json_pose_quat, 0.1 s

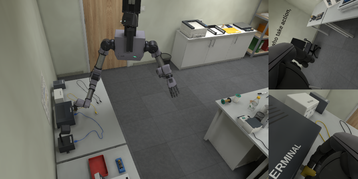R 306 -538 49, 2 -15 -99, -92 -39 4, 12, tips 15 34 124, 22 61 125, 5 60 125, -12 43 56, -28 40 51. L 415 402 427, 14 41 -90, -99 3 -14, 96, tips 15 12 123, 26 -105 124, 5 -106 125, -16 -106 122, -40 -102 103. Base. Camera 1689 -26 1535, -76 5 -65, 1 100 6
{"right": {"position": [0.306, -0.538, 0.049], "rotation": [0.059, 0.831, -0.551, 0.049], "gripper": 0.012, "thumb": [0.015, 0.034, 0.124], "index": [0.022, 0.061, 0.125], "middle": [0.005, 0.060, 0.125], "ring": [-0.012, 0.043, 0.056], "little": [-0.028, 0.040, 0.051]}, "left": {"position": [0.415, 0.402, 0.427], "rotation": [0.197, -0.688, 0.692, 0.097], "gripper": 0.096, "thumb": [0.015, 0.012, 0.123], "index": [0.026, -0.105, 0.124], "middle": [0.005, -0.106, 0.125], "ring": [-0.016, -0.106, 0.122], "little": [-0.040, -0.102, 0.103]}, "base": [0.000, 0.000, 0.000]}

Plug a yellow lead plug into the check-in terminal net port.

{"right": {"position": [0.308, -0.541, 0.050], "rotation": [0.059, 0.831, -0.550, 0.051], "gripper": 0.000, "thumb": [0.018, 0.058, 0.114], "index": [0.021, 0.048, 0.120], "middle": [0.005, 0.048, 0.119]}, "left": {"position": [0.416, 0.401, 0.427]}}
